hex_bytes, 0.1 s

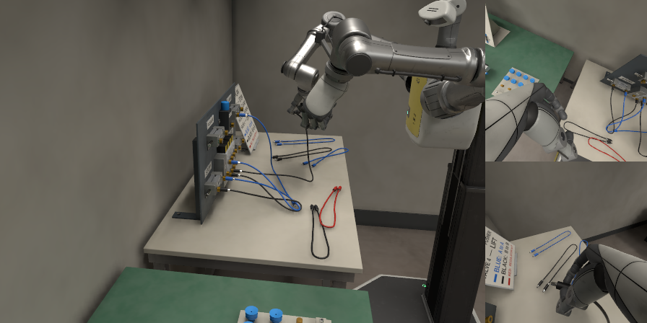R 216 490 1778, -50 83 25, 71 23 66, 0, tips 18 39 121, 19 61 123, 7 48 68, -11 47 60. L 193 296 1033, 24 66 71, 67 -64 37, 12, tips 16 -30 122, 18 -71 123, 6 -47 80, -11 -43 71. Base. Camera 759, 0 37 93, 100 0 0

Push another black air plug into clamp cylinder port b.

8FD76F7F38BB7B9764FEF8007F38077F980D8078008007F2800800800800800800800800800E13800800800800800800800800800800800800800800800
